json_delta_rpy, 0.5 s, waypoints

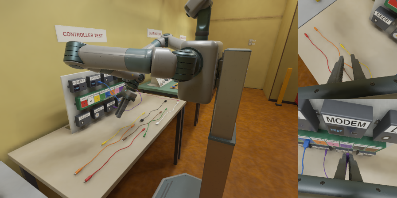R 639 -148 245, 50 0 -87, 0 -100 0, 9. L 444 213 157, 29 41 -87, 82 -58 0, 23. Base. Camera -108 846 564, 45 -82 -35, -88 -48 1

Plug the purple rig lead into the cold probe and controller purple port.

{"right": {"position": {"x": 4.0, "y": 9.8, "z": -27.4}, "rotation": {"roll": -0.5, "pitch": 0.0, "yaw": 0.0}, "grip": 0.00}, "left": {"position": {"x": -2.5, "y": 144.9, "z": -44.5}, "rotation": {"roll": 0.4, "pitch": 0.1, "yaw": 18.8}}}
